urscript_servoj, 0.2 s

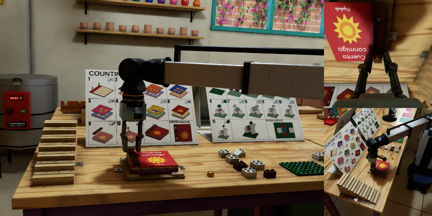R joints 35 89 192 192 0 -89 52, 739 -486 921, 0 0 -100, 100 6 0, 27. Torso joints 666. Camera 870 413 1202, -23 -96 -17, -97 23 5
servoj([0.6139, 1.5611, 0.192, 0.192, -0.0026, -1.5604, 0.8992])
rq_move(183)
set_torso([0.666])

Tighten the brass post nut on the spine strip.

servoj([0.6141, 1.5612, 0.192, 0.191, -0.0018, -1.5593, 0.3145])
